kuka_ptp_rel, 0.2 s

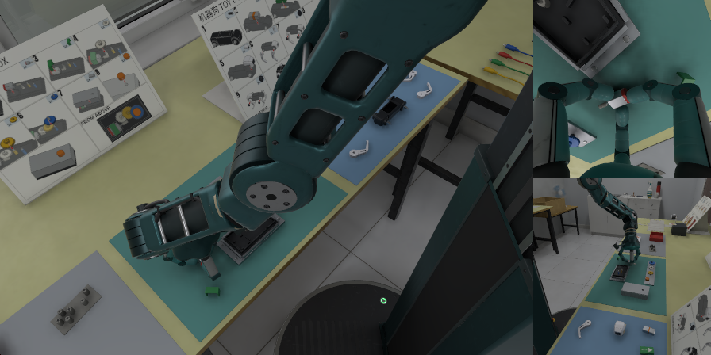R joints 5 17 39 -39 -75 -54, 379 -95 4, 0 0 -100, 41 91 0, 20, tips 0 -20 137, 13 8 135, -16 9 136. Torso joints 834. Base. Camera 197 265 745, 6 -61 -79, -100 -1 -7

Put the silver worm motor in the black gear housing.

GRIP(4.7)
SET_thumb({thumb_x 0.0, thumb_y -0.9, thumb_z 0.0})
SET_middle({middle_x -0.9, middle_y 0.5, middle_z 0.4})
